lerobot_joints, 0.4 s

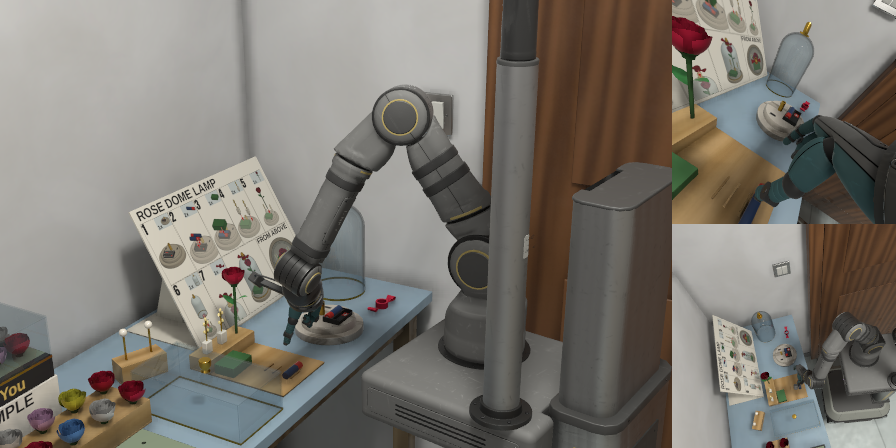R joints -10 26 20 129 108 -54 -4, 414 57 77, 32 4 -95, 14 -99 1, 43, tips 13 1 104, 12 78 106, 5 37 62. Torso joints 568. Base. Camera -621 1214 867, 59 -73 -35, -78 -63 -2
{"j1.pos": -10.3, "j2.pos": 25.9, "j3.pos": 20.0, "j4.pos": 129.2, "j5.pos": 108.5, "j6.pos": -53.5, "j7.pos": -4.3, "grip.pos": 54, "thumb_x.pos": 12.8, "thumb_y.pos": 1.1, "thumb_z.pos": 104.4, "index_x.pos": 12.3, "index_y.pos": 77.6, "index_z.pos": 105.6, "middle_x.pos": 5.3, "middle_y.pos": 36.7, "middle_z.pos": 62.3, "t1.pos": 568.3, "forward.pos": 0.0, "left.pos": 0.0, "turn_left.pos": 0.0}

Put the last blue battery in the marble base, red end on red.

{"j1.pos": -15.2, "j2.pos": 32.3, "j3.pos": 21.0, "j4.pos": 126.7, "j5.pos": 107.2, "j6.pos": -55.7, "j7.pos": 3.1, "grip.pos": 53, "thumb_x.pos": 12.7, "thumb_y.pos": 1.4, "thumb_z.pos": 104.4, "index_x.pos": 12.4, "index_y.pos": 77.4, "index_z.pos": 105.6, "middle_x.pos": 5.3, "middle_y.pos": 36.7, "middle_z.pos": 61.6, "t1.pos": 568.3, "forward.pos": -0.1, "left.pos": 0.0, "turn_left.pos": 0.0}
